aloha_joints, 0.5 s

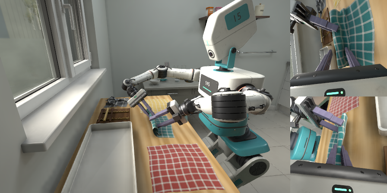R joints 96 19 -108 56 -27 94 -47, 457 -40 49, -57 52 -64, 75 1 -66, 17. L joints 108 38 -118 143 -156 69 26, 450 53 55, 76 -35 -55, -58 -1 -81, 52. Torso joints 212. Base. Camera 561 803 485, -7 -94 -34, -100 8 -1
[1.881, 0.670, -2.053, 2.504, -2.723, 1.209, 0.457, 0.41, 1.677, 0.337, -1.890, 0.975, -0.474, 1.632, -0.826, 0.13, 0.212, 0.000, 0.000, 0.000]

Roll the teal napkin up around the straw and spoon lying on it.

[2.014, 0.723, -2.019, 2.378, -2.270, 0.944, 0.262, 0.41, 1.787, 0.471, -1.910, 1.282, -0.592, 1.368, -0.837, 0.10, 0.213, 0.000, 0.000, 0.000]
